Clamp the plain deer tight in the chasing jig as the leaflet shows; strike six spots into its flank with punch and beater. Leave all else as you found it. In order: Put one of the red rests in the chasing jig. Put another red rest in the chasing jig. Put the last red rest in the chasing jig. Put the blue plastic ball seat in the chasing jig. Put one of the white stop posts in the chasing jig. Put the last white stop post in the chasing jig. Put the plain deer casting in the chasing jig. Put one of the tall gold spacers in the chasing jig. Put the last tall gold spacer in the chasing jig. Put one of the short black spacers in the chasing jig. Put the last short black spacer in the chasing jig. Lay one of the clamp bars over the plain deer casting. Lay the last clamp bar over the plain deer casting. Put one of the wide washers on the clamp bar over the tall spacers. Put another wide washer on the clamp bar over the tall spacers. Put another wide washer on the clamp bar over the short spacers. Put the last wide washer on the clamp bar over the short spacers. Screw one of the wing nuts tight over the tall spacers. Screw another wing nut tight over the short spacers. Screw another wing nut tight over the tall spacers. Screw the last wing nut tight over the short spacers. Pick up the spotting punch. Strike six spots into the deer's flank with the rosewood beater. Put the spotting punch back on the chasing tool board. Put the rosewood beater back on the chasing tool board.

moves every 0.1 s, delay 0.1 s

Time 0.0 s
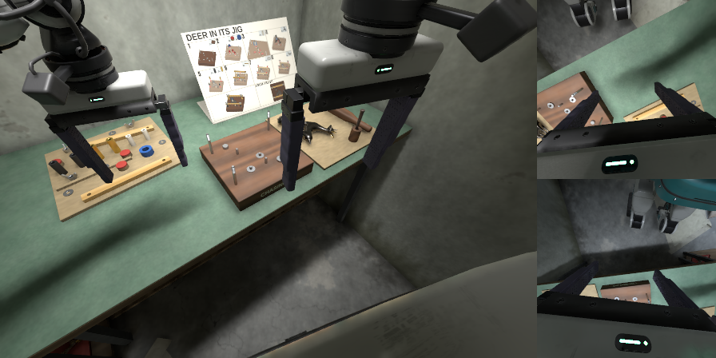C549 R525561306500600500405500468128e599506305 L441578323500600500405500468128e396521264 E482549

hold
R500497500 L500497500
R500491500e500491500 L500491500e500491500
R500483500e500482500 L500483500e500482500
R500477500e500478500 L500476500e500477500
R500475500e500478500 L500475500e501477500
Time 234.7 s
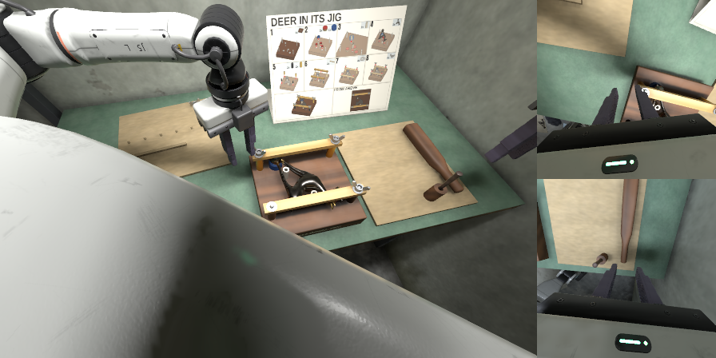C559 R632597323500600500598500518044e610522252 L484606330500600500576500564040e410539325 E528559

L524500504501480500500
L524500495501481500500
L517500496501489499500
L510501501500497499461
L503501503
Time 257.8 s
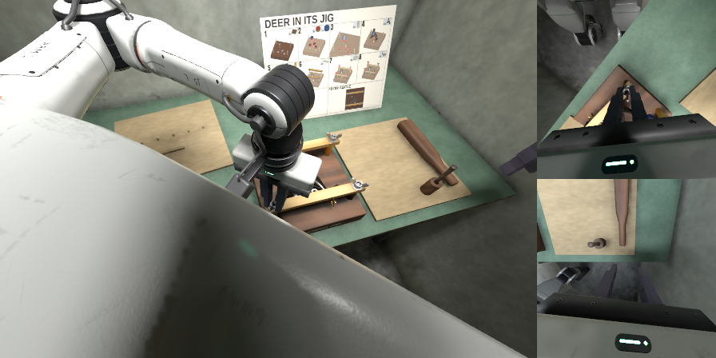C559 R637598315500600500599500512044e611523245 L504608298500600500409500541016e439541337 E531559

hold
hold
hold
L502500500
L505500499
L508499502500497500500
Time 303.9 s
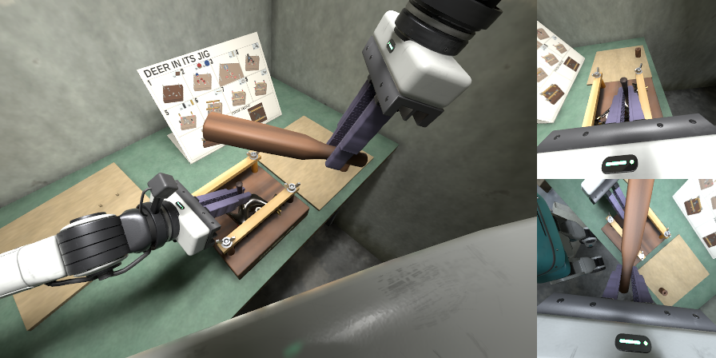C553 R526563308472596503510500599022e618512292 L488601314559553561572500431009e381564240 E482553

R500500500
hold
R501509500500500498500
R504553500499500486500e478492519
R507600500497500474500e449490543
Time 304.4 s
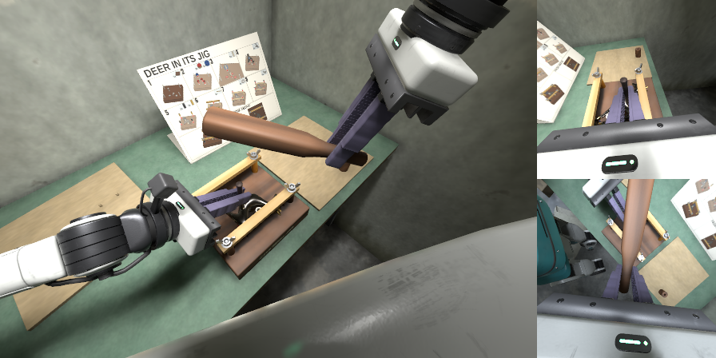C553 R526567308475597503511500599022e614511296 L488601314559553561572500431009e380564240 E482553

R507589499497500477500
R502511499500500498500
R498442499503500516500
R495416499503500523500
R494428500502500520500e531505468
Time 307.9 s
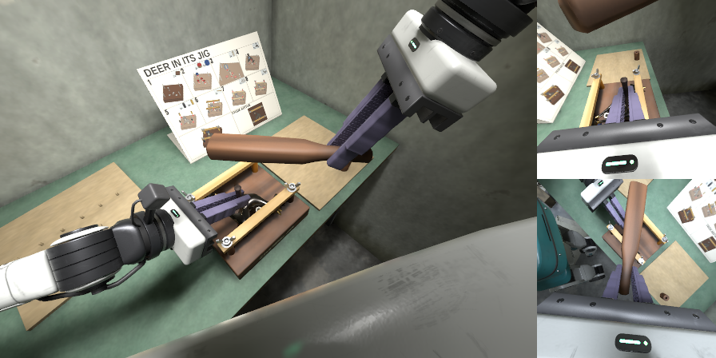C553 R528563310464593505515500599022e623517287 L488597311560550562572500431009e379564237 E482553

R525505545500512499500 L510472510
R527506550500513499500 L510474510
R528506550500513500500 L508480508
R528506550500513500500 L504489504
R528506550501513499500
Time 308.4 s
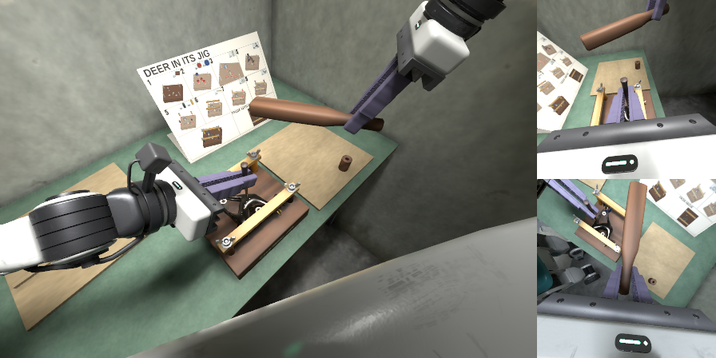C553 R542566336468594511537502593022e624521287 L492586316560550562572500430009e382559246 E482553

R527506550501513499500
R527505550501513500500e494493506 L500500500
R528505550500513500500e492493509
R528505550501513499500
R526511549501513499500
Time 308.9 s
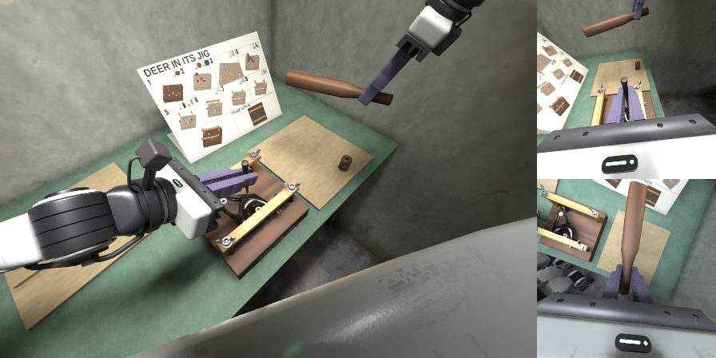C553 R557570363473595517559502581022e620519292 L492586316560550563572500431009e382559246 E482553

R525517547501514499500
R521525539501512499500
R516532530501508500500
R510538520
R505541513
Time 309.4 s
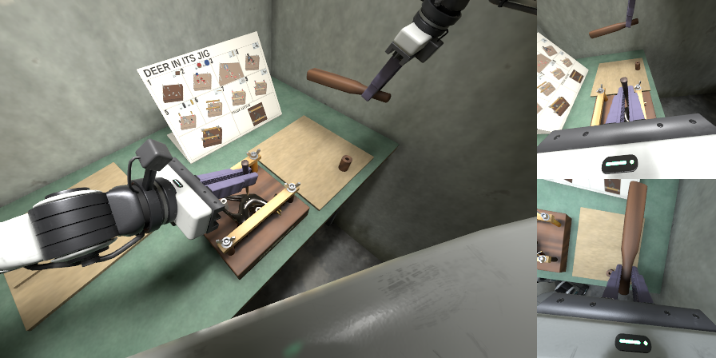C553 R568586381478595521572501569022e615522299 L492586316560550562572500431009e382560246 E482553

R501543506e498509504
R500543502
R499543500
R499542500
R499536500
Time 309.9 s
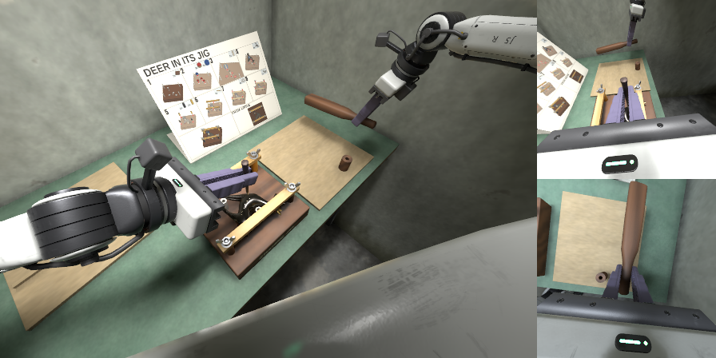C553 R568610383478595521572501570022e613528302 L492586316560550562572500431009e382559246 E482553

R500527500
R500514500
hold
R500499500501500500500
hold
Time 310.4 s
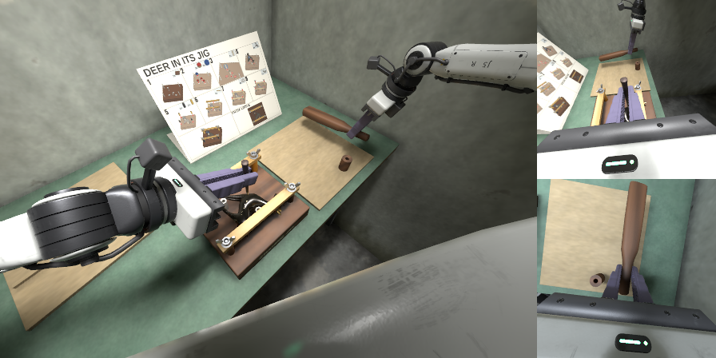C553 R569617383478595522572500570022e612530303 L492586316560550562572500430009e382559246 E482553

hold
hold
hold
R500498500
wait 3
R499510500
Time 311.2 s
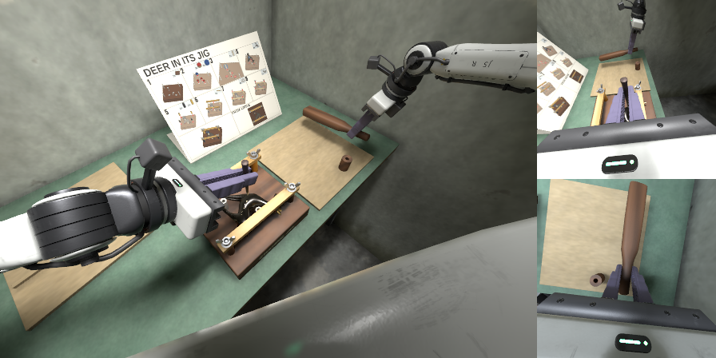C553 R569617383479595522572500569022e612530303 L492586316560550562572500430009e382559246 E482553

R499521500501500501500
R500525500
R500523500
R500519500
R500516500
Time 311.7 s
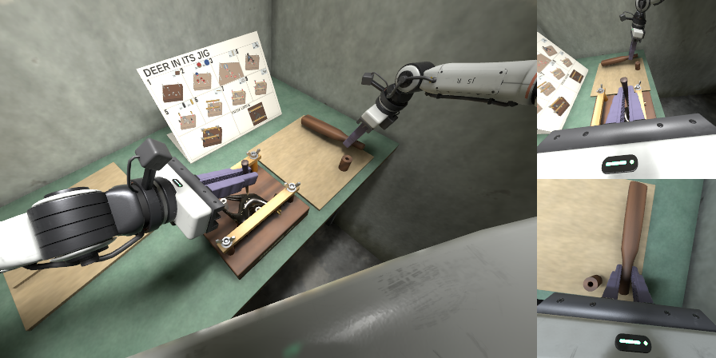C553 R568629383478595522572500569022e610535305 L492586316560550562572500431009e382559246 E482553

R500514501
R501514499
R500509499e495500505
hold
hold
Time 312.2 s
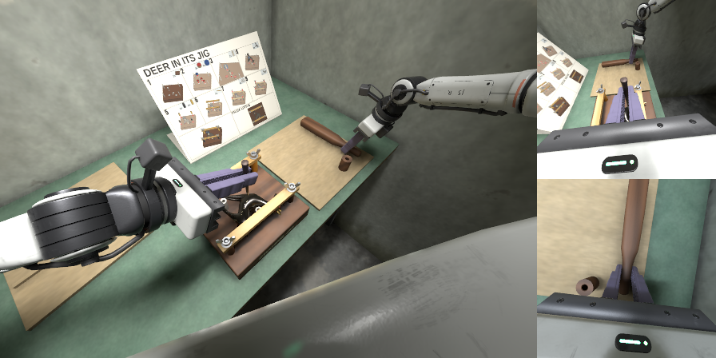C553 R568635383478595523572500569022e609536306 L492586316560550563572500430009e382559246 E482553

R500500500500500500500
hold
R500501500500500500517
hold
hold
hold
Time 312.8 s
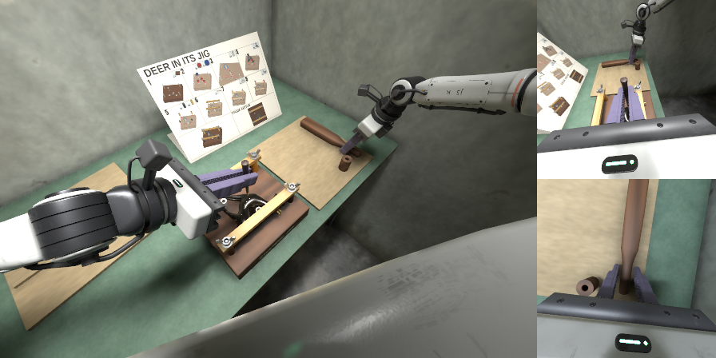C553 R568635383478595523572500569039e609536306 L492586316560550562572500430009e382559246 E482553

R500498500
R500489500
R500478500
R499467500
R496461500499500499500
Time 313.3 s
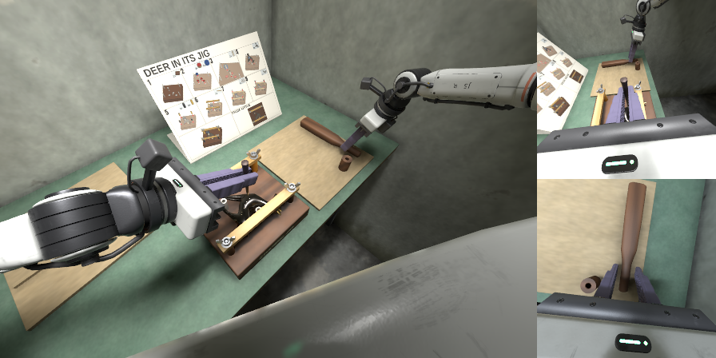C553 R568626383478595523572500569039e611533304 L492586316560550562572500430009e382559246 E482553

R488461501498499498500
R478465502496497496500
R467473504494495494500
R459480505493493492500
R455485505493493492500e450486528
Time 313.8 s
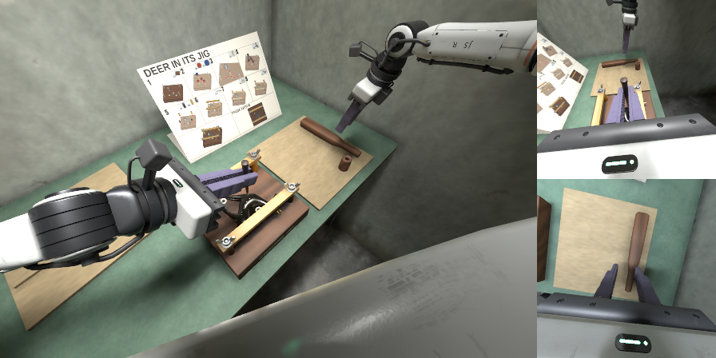C553 R554609385485598514567500574039e600526311 L492586316560550563572500431009e382559246 E482553

R455485506494493492500e446488525
R456485506494493492500e443496522
R458487505494494492500e440502519
R465489504495495494500e448501511
R475492503496496496500e460504505
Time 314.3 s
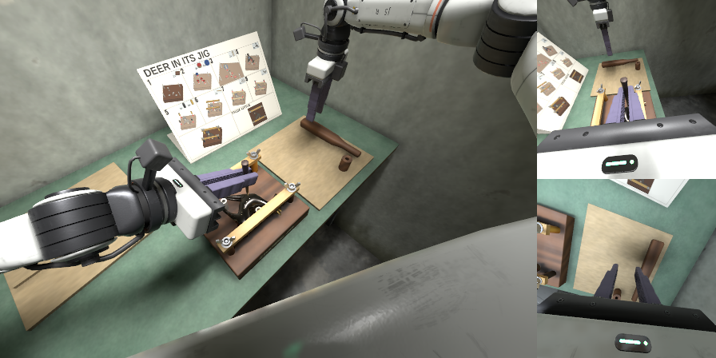C553 R532602387498600501557500582039e570523322 L492586316560550563572500431009e382559246 E482553

R488496501e479503503
hold
R501500501
hold
B500500499
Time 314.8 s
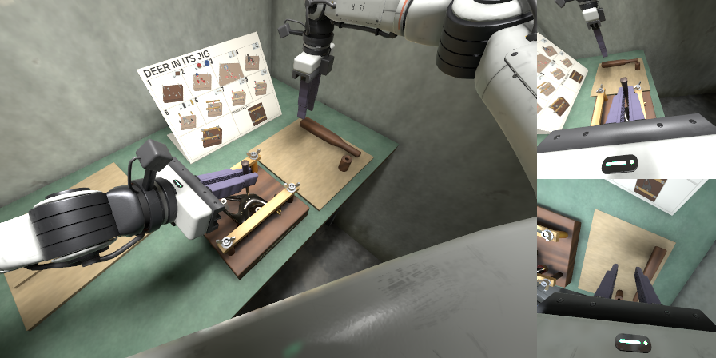C553 R528601388500600500556500583039e564525322 L492586316560550563572500430009e382560246 E482553

B500500491
B500500475
R502500500 L501500500 B500500458
B500500445
R502500500 B500500437
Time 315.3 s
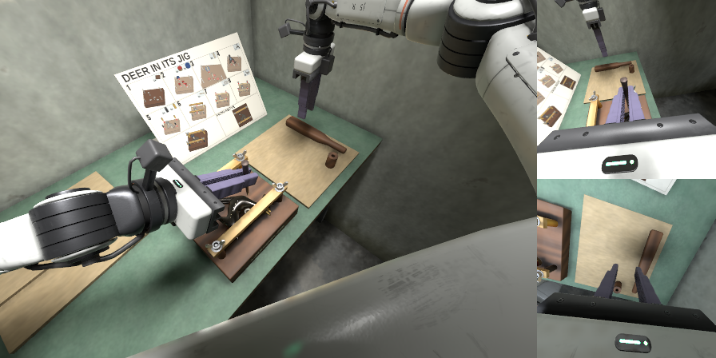C553 R529601388500600500556500583039e565524322 L492586316560550562572500430009e382560246 E482553

R501500500500500500500 L501500500 B500500434
B500500437
B500500444
R499500499 B500500457
R498500499 B500500473
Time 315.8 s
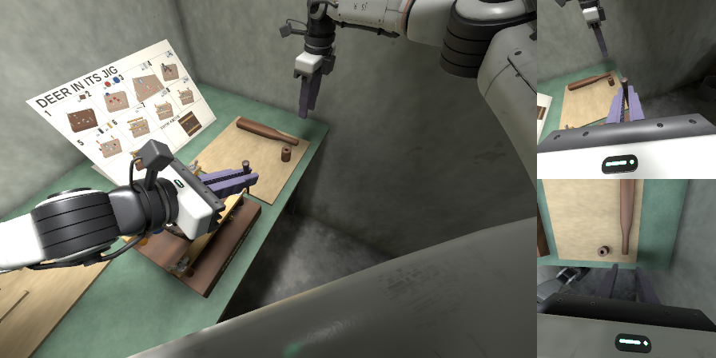C553 R529601388499600500556500583039e565524322 L493586316560550562572500431009e382560246 E482553

L499499500 B500500489
R497499500 L498499499
hold
R500500500 L499500500
hold
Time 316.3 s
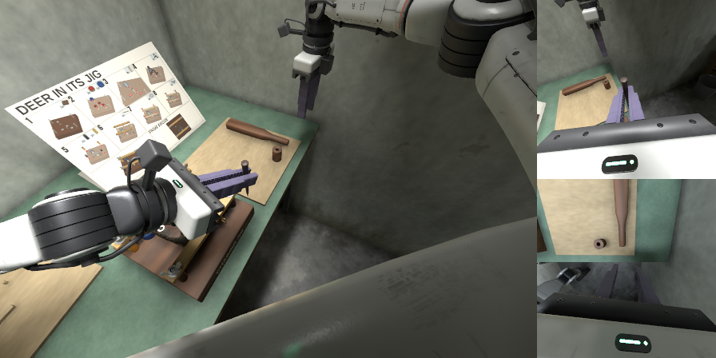C553 R528601388500600500556500583039e565524322 L492586316560549563572500430009e382560246 E482553

hold
L500500500
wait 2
L503500511500498500500
L507500524500495500500
L511500538499493500500
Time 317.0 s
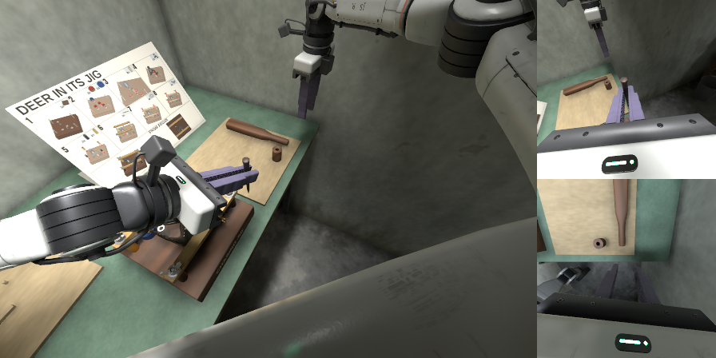C553 R529601388500600500556500583039e565524322 L494586321558550564574500433009e385561250 E482553

L513500547499491501500e528505533
L513500551500490501500e532502534
L514499551500490500500e534502531
L514499551500490500500e536500529
L513499551500490501500
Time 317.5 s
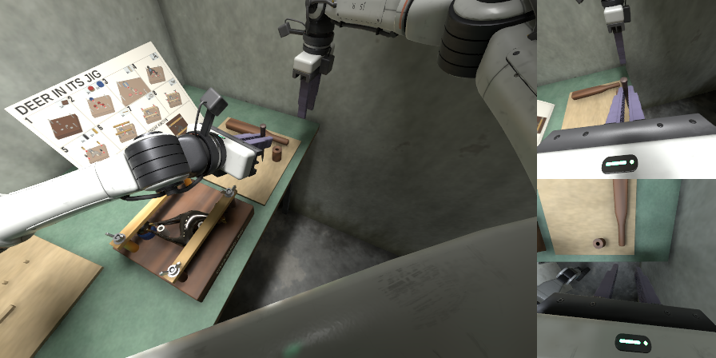C553 R529601388500600500556500583039e565524322 L501586348546551572585500447009e403562267 E482553

L514500551500490501500
L513501550500490500500
L512505547500490500500
L510510541500491500500
L507518527501494500500
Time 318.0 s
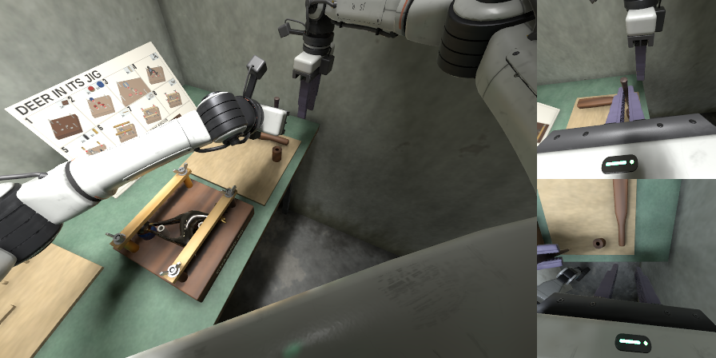C553 R529601388500600500556500583039e565524322 L508589373532553579593500463009e424561278 E482553

L504527514
L501532505e506512497
L500532501500500500500e504512496
L499529500
L500523500
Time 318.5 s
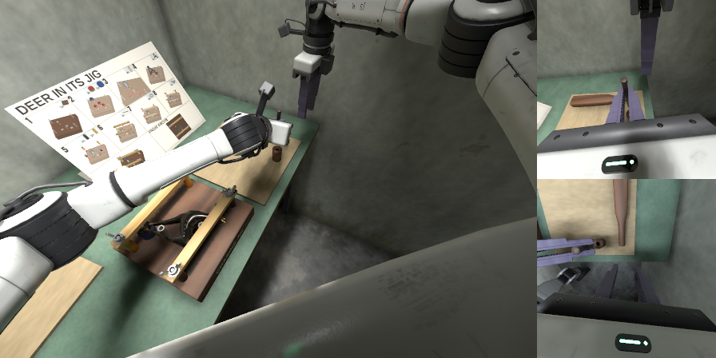C553 R529601388500600500556500583039e565524322 L509605377530552580594500465009e429568277 E482553

L500513499
L500504499
hold
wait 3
L499499501
hold
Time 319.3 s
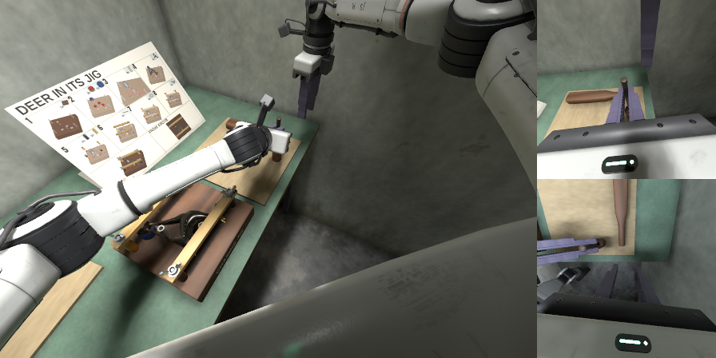C553 R529601388500600500556500583039e565524322 L509608377530553580594500465009e430570276 E482553

hold
hold
L501503499
L502506499
L502509499
L501510500
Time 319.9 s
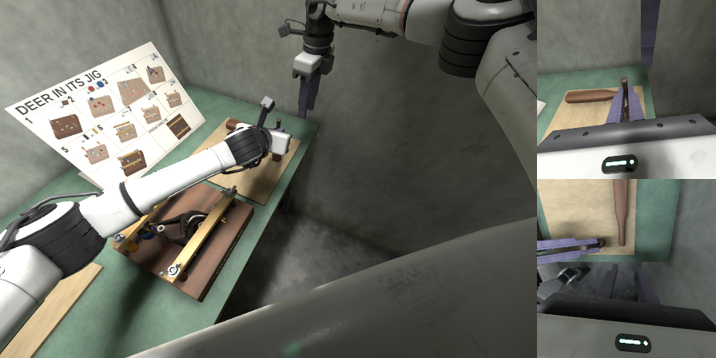C553 R529601388500600500556500583039e565524322 L509610377530553580594500465009e431571276 E482553

L500513500
L500515499
L500515499e501499501
L501514500e499488506
L500512500e499482509
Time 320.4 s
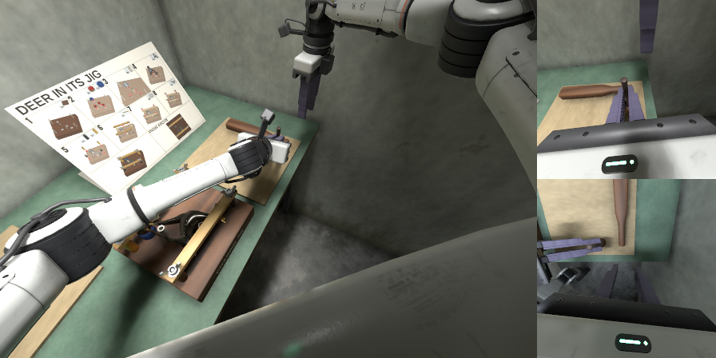C553 R529601388500600500556500583039e565524322 L509618377530552580594500465009e431571276 E482553

L500510500e500481509
L499506500e501483508
L499503500e500488505
Le501494503
L500501500
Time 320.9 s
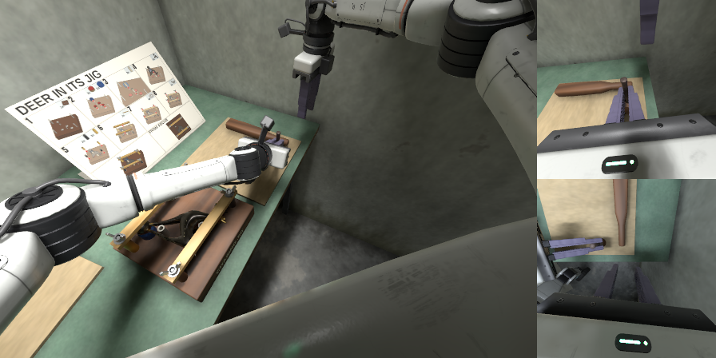C553 R529601388500600500556500583039e565524322 L509621377530552580594500465009e432564279 E482553

hold
hold
L500500501500500500517
hold
hold
hold
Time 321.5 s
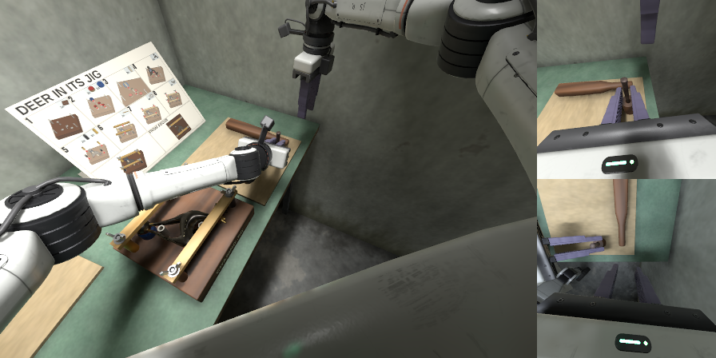C553 R529601388500600500556500583039e565524322 L509621377530553580594500465026e432564279 E482553

L500499498
L498494492e493482505
L494489485e488462510
L490486480e484459508
L489485477e479478500
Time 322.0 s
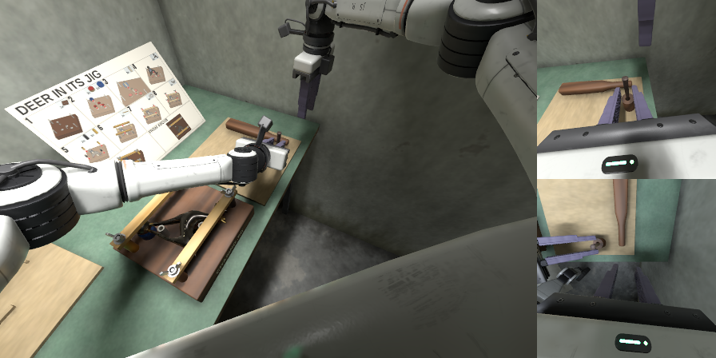C553 R529601388500600500556500583039e565524322 L507617371530552580594500465026e427552282 E482553

L490480476e476485496
L492474476e477480496
L492465476e478474496
L491459476e479470495
L491456476e480468494
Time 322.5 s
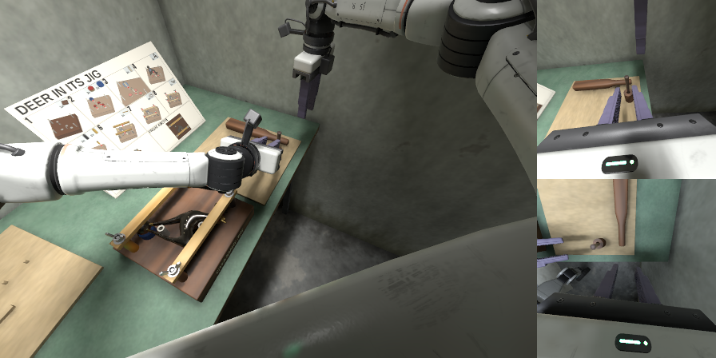C553 R529601388500600500556500583039e565524322 L502601358530552580594500465026e415540279 E482553

L491458477e482471492
L493466481e487476493
L495476487
L498488494
L500496499
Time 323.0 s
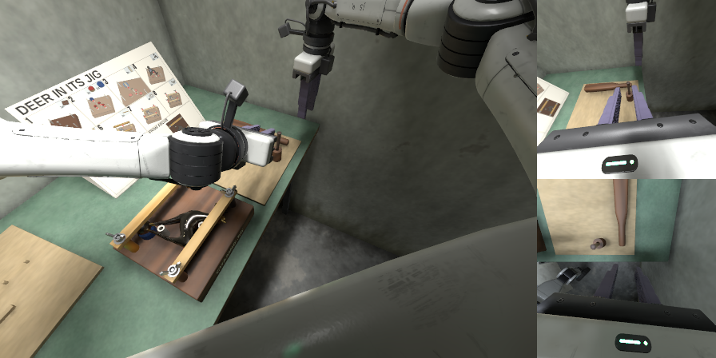C553 R529601388500600500556500583039e565524322 L498585349530552580594500465026e408530276 E482553

hold
hold
hold
hold
hold
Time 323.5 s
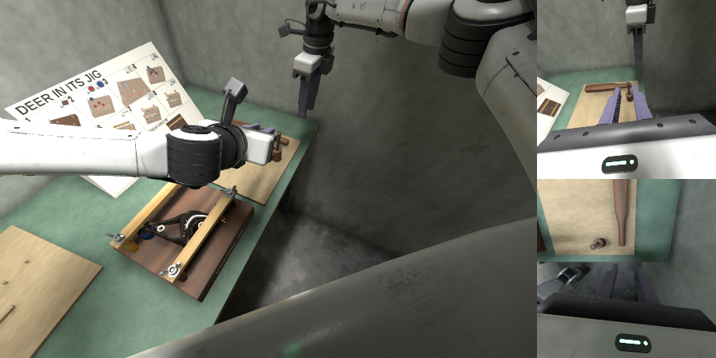C553 R529601388500600500556500583039e565524322 L498585349530552580594500465026e408530276 E482553

hold
hold
hold
hold
hold
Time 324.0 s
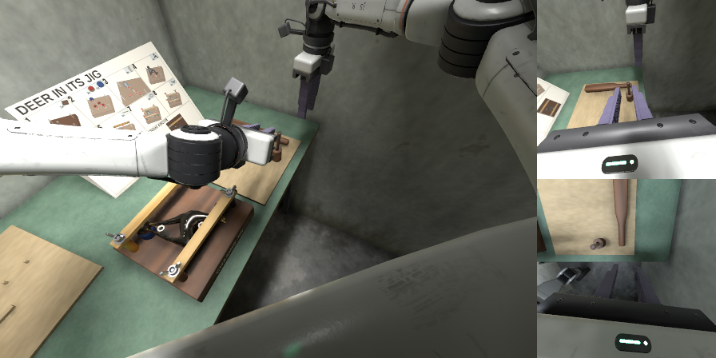C553 R529601388500600500556500583039e565524322 L498585349530552580594500465026e408530276 E482553

done
